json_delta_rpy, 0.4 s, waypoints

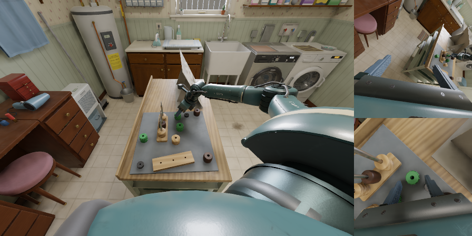R 570 -366 73, 42 19 -89, 44 -90 1, 60. L 355 413 347, 65 -41 -64, -23 -91 35, 110. Base. Head -32 44. Camera 98 -44 572, 61 -38 -70, -54 -84 0

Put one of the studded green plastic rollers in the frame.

{"right": {"position": {"x": 7.7, "y": 5.0, "z": -29.0}, "rotation": {"roll": 0.0, "pitch": 0.0, "yaw": 0.1}}, "base": {"forward": 0.0, "left": 0.1, "turn_left": 0.0}, "head": {"pan": 0.1, "tilt": 0.0}}
